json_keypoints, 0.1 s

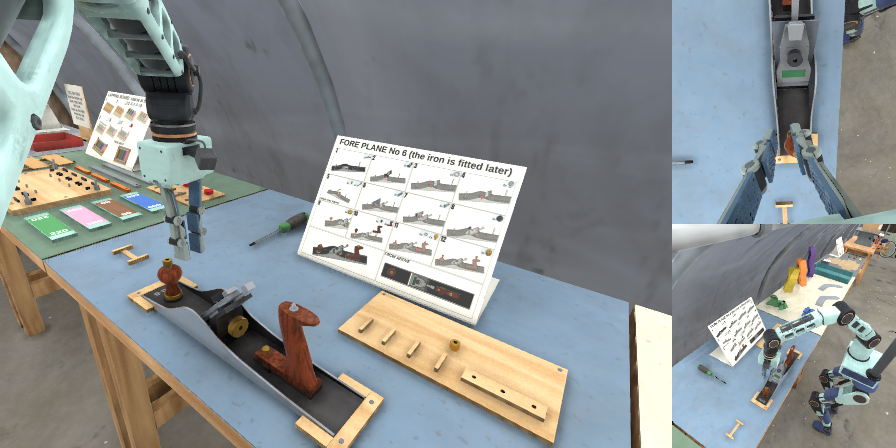R 444 476 126, -1 0 -100, -98 -21 1, 22. Base. Camera 136 -51 423, 75 53 -41, 59 -81 4
{"arm": {"points": [444.5, 475.4, 245.6, 464.3, 480.2, 125.4, 423.2, 471.3, 125.7]}, "base": [0.0, 0.0, 0.000]}

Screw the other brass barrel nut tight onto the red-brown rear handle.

{"arm": {"points": [466.4, 426.0, 248.6, 485.7, 432.4, 128.4, 445.5, 420.2, 128.7]}, "base": [0.0, 0.1, 0.000]}
